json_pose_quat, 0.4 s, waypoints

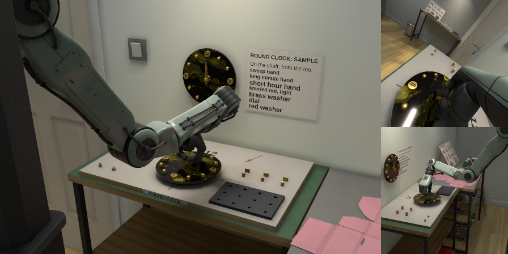R 595 -171 909, 2 3 -100, 40 92 3, 0, tips 22 42 129, 25 66 131, 8 53 82, -14 50 72. Base. Camera -572 -467 1517, 90 22 -38, 23 -97 -2
{"arm": {"position": [0.595, -0.171, 0.909], "rotation": [0.005, 0.204, 0.979, 0.017], "gripper": 0.000, "thumb": [0.022, 0.042, 0.129], "index": [0.025, 0.066, 0.131], "middle": [0.008, 0.053, 0.082], "ring": [-0.014, 0.050, 0.072]}, "base": [0.000, 0.000, 0.000]}

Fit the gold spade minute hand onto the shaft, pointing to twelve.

{"arm": {"position": [0.595, -0.171, 0.907], "thumb": [0.023, 0.045, 0.128], "index": [0.025, 0.063, 0.129]}}
